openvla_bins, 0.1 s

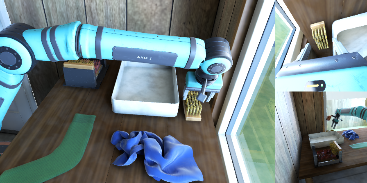R 215 20 802, 0 53 85, -100 -8 5, 74. Base. Camera 587, 3 -81 -59

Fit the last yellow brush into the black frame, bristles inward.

127 128 128 128 128 128 172 128 128 128
